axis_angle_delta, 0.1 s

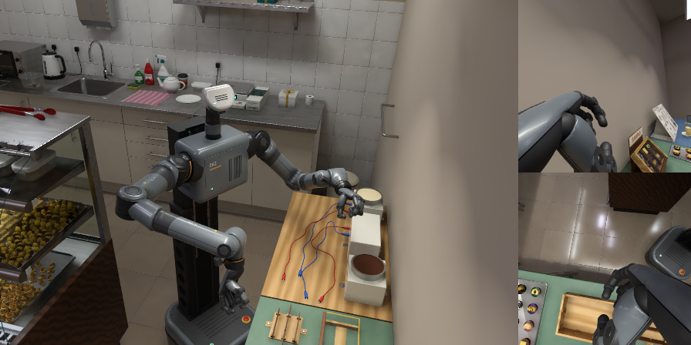R 604 -344 251, 81 -10 -58, -59 -20 -78, 13, tips 17 26 108, 26 67 109, 6 44 75, -13 40 67. L 638 150 382, 42 -67 -61, -83 -1 -56, 13, tips 17 -26 107, 26 -66 109, 6 -44 75, -13 -40 67. Base. Camera 1265 -940 1254, -62 61 -49, 69 72 3

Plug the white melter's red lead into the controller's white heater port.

right position: 0.0 0.0 0.0; gripper: 1.3; thumb: 0.0 0.0 0.0; index: 0.0 -0.1 0.0; middle: 0.0 0.0 0.0; ring: 0.0 0.0 0.0
left position: 0.7 -3.4 -2.4; rotation: 0.89 -0.45 -0.09 11.8; thumb: 0.0 0.0 0.0; index: 0.0 0.0 0.0; middle: 0.0 0.0 0.0; ring: 0.0 0.0 0.0
base: 0.0 0.0 0.0
